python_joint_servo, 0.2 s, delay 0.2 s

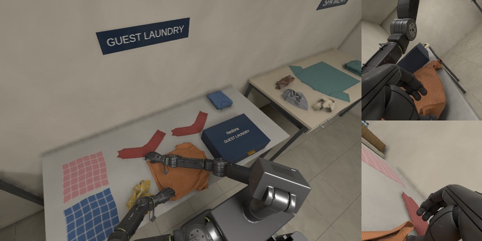R joints 49 -10 -67 45 -2 -11 46, 621 211 39, 42 39 -82, 60 56 57, 32, tips 13 17 104, 17 62 105, 4 62 105, -10 62 102, -24 63 92. L joints 77 73 -123 112 -13 36 57, 333 186 39, 1 -47 -88, -3 88 -47, 32, tips 13 -17 104, 17 -62 105, 3 -62 105, -11 -62 102, -24 -64 91. Torso joints 727. Base. Camera 86 314 1116, 54 -34 -77, -49 -87 5
right.servo_j([0.861, -0.173, -1.177, 0.790, -0.030, -0.199, 0.800])
right.gripper.move(0.032)
right.move_thumb(0.013, 0.017, 0.104)
right.move_index(0.017, 0.062, 0.105)
right.move_middle(0.004, 0.062, 0.105)
right.move_ring(-0.010, 0.062, 0.102)
right.move_little(-0.024, 0.063, 0.092)
left.servo_j([1.347, 1.279, -2.151, 1.946, -0.231, 0.634, 0.989])
left.gripper.move(0.032)
left.move_thumb(0.013, -0.017, 0.104)
left.move_index(0.017, -0.062, 0.105)
left.move_middle(0.003, -0.062, 0.105)
left.move_ring(-0.011, -0.062, 0.102)
left.move_little(-0.024, -0.064, 0.091)
torso.move(0.727)
base.move(0.000, 0.000, 0.000)

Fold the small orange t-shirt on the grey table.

right.servo_j([1.035, 0.033, -1.416, 1.135, 0.148, -0.397, 0.957])
right.move_thumb(0.013, 0.016, 0.104)
right.move_middle(0.003, 0.062, 0.105)
left.servo_j([1.552, 1.391, -2.196, 2.065, -0.412, 0.631, 1.281])
